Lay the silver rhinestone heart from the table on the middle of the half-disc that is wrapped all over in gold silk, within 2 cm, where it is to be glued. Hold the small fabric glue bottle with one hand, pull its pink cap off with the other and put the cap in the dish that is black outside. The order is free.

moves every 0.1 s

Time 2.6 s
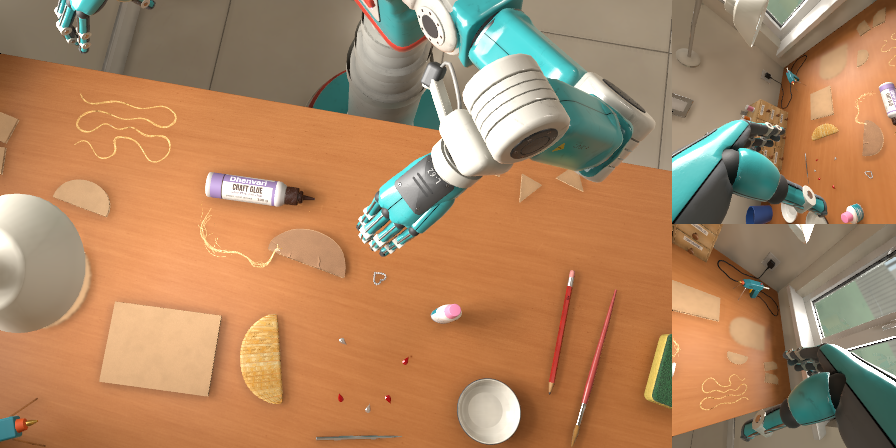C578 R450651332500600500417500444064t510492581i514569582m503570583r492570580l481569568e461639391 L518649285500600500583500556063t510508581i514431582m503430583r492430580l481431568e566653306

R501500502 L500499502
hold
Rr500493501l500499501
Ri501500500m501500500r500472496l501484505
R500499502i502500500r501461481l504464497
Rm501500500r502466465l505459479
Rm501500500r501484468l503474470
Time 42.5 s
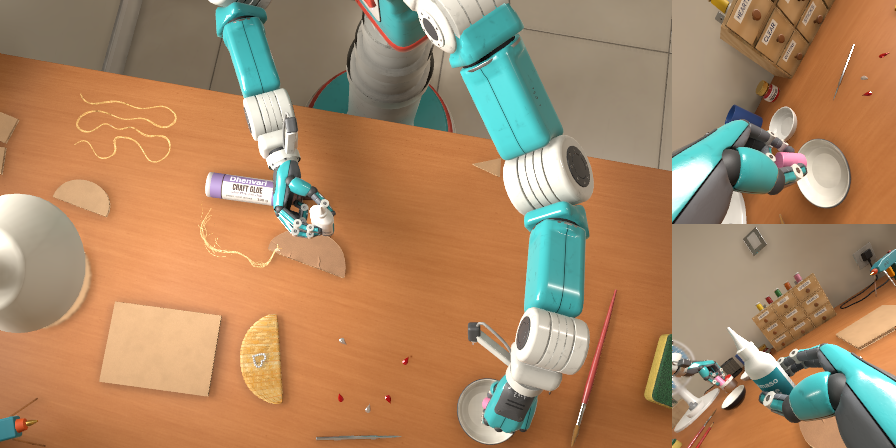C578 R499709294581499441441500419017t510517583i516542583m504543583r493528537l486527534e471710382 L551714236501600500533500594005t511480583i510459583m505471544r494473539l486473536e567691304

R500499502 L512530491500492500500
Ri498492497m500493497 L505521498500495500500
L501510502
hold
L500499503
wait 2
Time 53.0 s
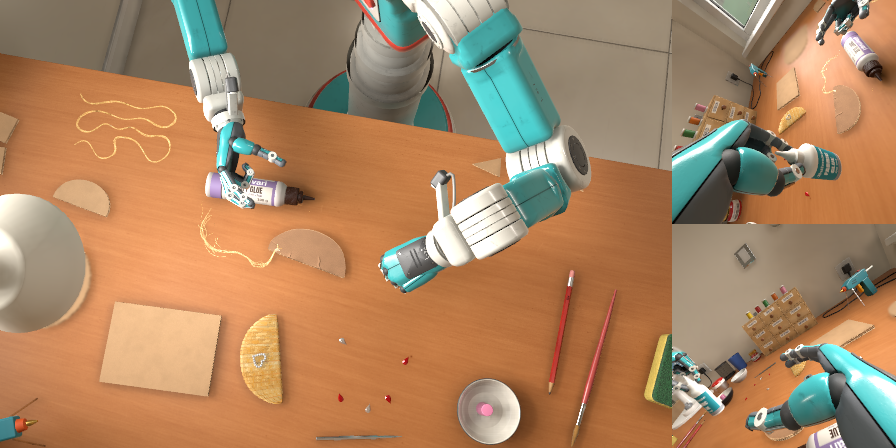C578 R481709307581499441441500419056t510498582i515564583m504564583r493527542l486526539e455703395 L525699277500600498592501540004t510479582i510459583m505471545r494473540l486473536e570699311

Rr500500501 L542506473502484501500m500500499r499499499
Rr500500501 L536515476501484501500l500500499
L527527483501483501500
L516530490501485500500t501492498
L507525496501490500500t501493498i501506498
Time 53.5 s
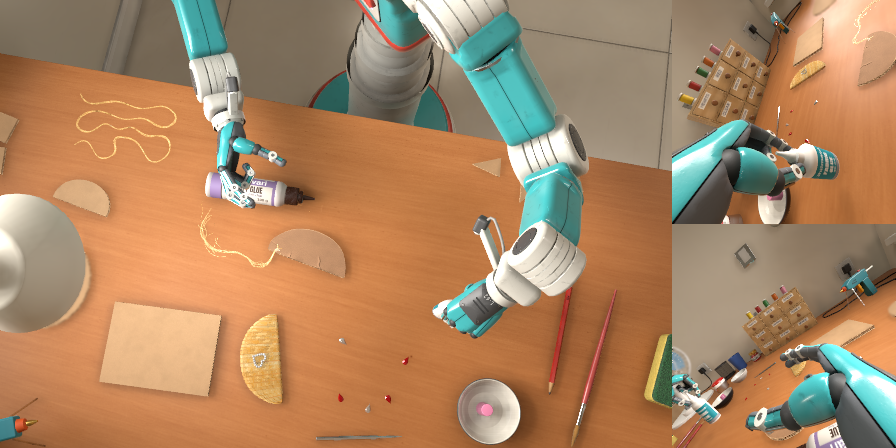C578 R481709307581499441441500419056t510498582i515564583m504564583r493527543l486526539e455704395 L541710266498600502576501564004t510479582i510459583m505471544r493472539l486473535e571704316

L502515500500495500500t501494499
L500506501l500500501
hold
hold
hold
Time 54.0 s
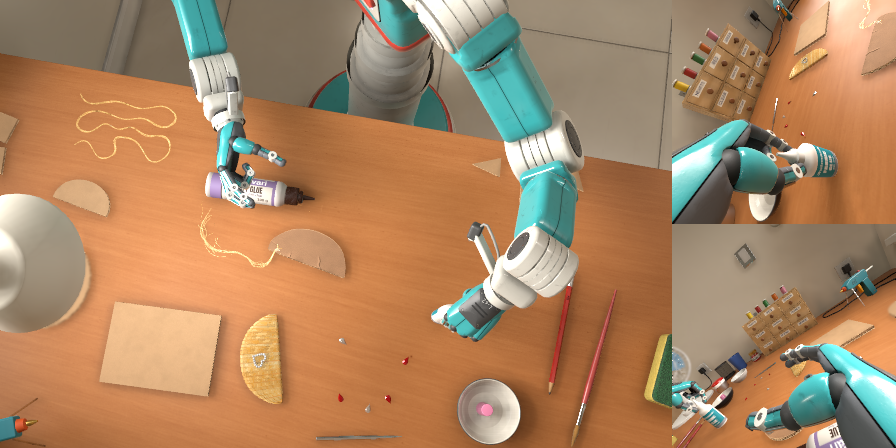C578 R481709307581499441441500419056t510498582i515564583m504564583r493527543l486526539e455704395 L541714265498600502574500568004t510480582i510459582m505471544r493472539l485473536e571706318

hold
hold
hold
hold
L499501501501500499500
L498505500503500497500
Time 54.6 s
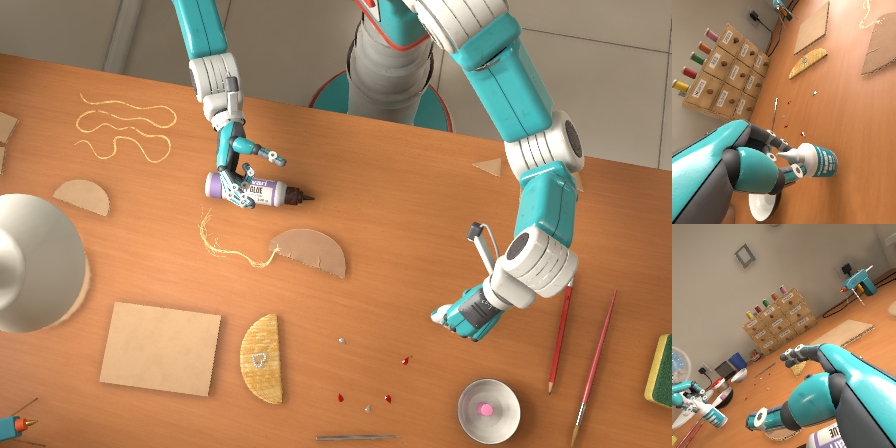C578 R481709307581499441441500419056t510498582i515564583m504564583r493527543l486526539e455704395 L541714265498600503574500568004t510480583i510459582m505471544r493472539l485473536e571706318

L498507500
L499507500
hold
L500501502
hold
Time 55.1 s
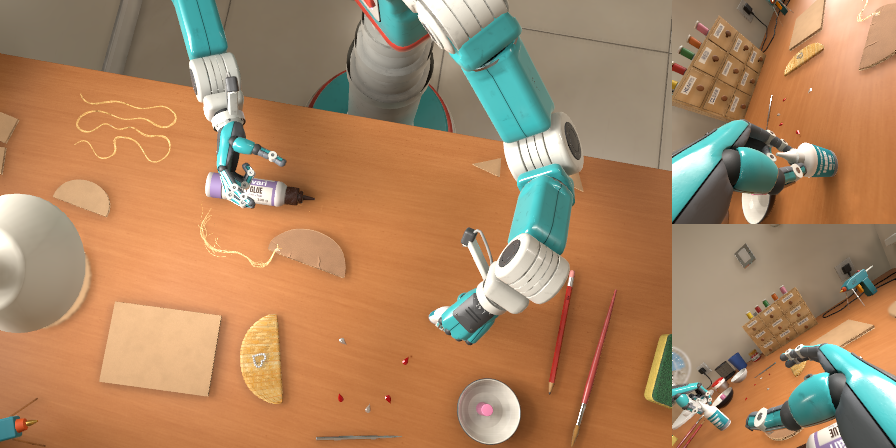C578 R481709308581499441441500419056t510498582i515564583m504564583r493527543l486526539e455704395 L541717265500600505574497568004t511480583i510459582m505471544r493472539l485473536e571706317

hold
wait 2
L501499501t500495498i501504499
L501498501t500498500i500501500
Lt500501500i500499500
L500497502t500503500i500497500
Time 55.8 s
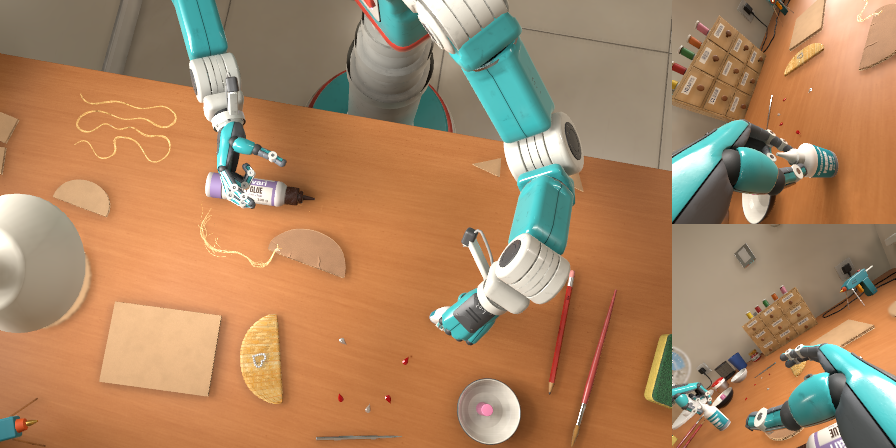C578 R481709307581499441441500419056t510498582i515564583m504564583r493527543l486526539e455704395 L541717265500600505574497568006t510481583i510458583m505471544r493472539l485473536e571706317

L500492502t500505500i500495500
L500485502t500516499i500484500m500500502r500501502l500500501
L500474501t500517499i500484500m500500503r500501503
L500465501m500500504
L500460502t500506500i500495500r500501502l500500501
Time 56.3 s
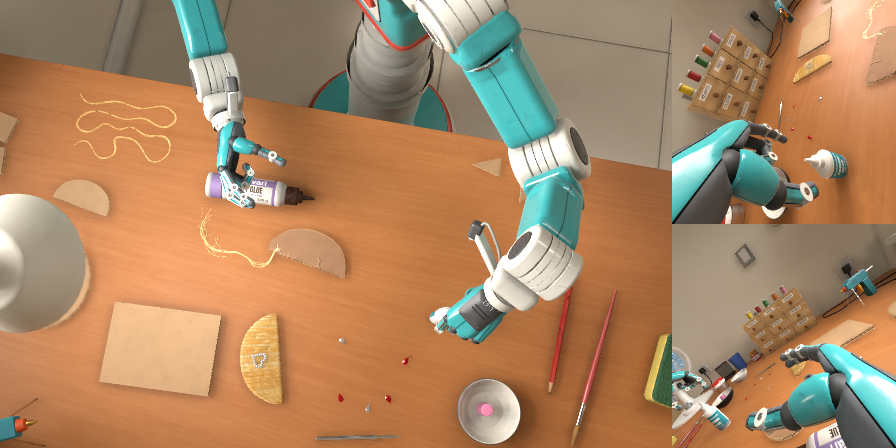C578 R481709307581499441441500419056t510498582i515564583m504564583r493527543l486526539e455704395 L540705265500600505574497568032t510498582i510441583m505471548r493473542l485473537e571701313

L501460502i500498500r500500501e503474485
L501469502r500500501e504477490
L500480502l501500501e503484494
L500490501
hold
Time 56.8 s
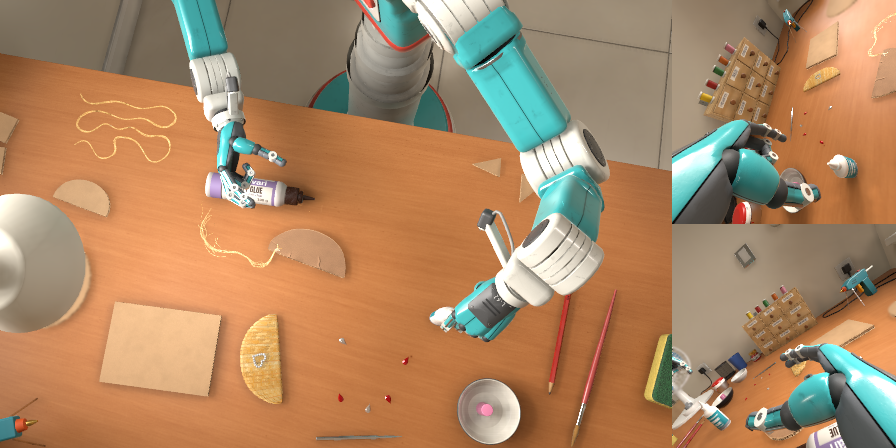C578 R481709307581499441441500419056t510498582i515564583m504564583r493527543l486526539e455704395 L541693265500600505574497568034t510499582i510439583m505471549r493473543l486473538e572692309

hold
Ll500501500
hold
hold
Ll500500501
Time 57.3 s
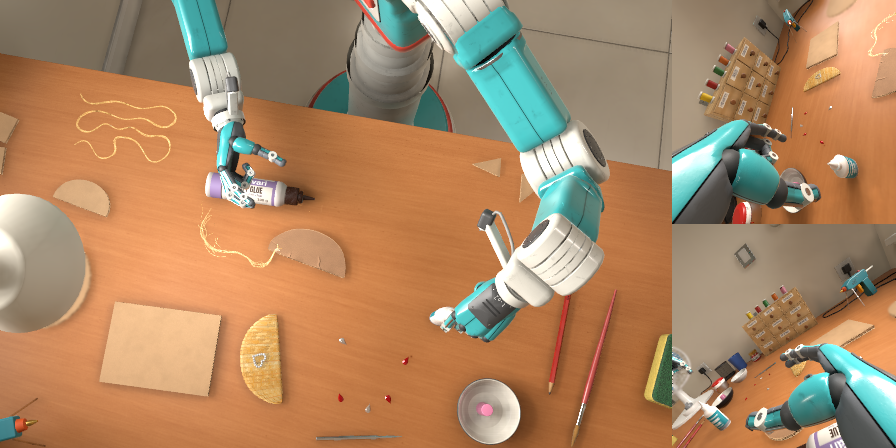C578 R481709307581499441441500419056t510498582i515564583m504564583r493527543l486526539e455704395 L541693265500600505574497568034t510499582i510439583m505471549r493473543l486474539e572692309

hold
hold
hold
hold
hold
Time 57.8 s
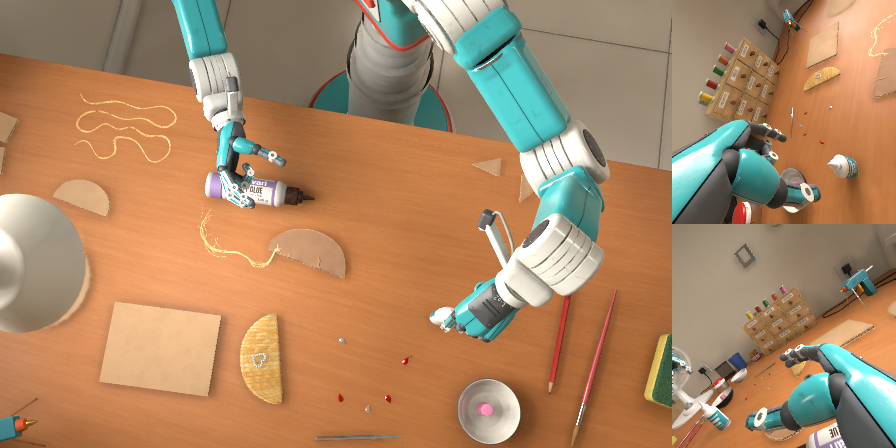C578 R481709307581499441441500419056t510498582i515564583m504564583r493527543l486526539e455704395 L541693265500600505574497568034t510499582i510439583m505471549r493473543l485474539e572692309

done
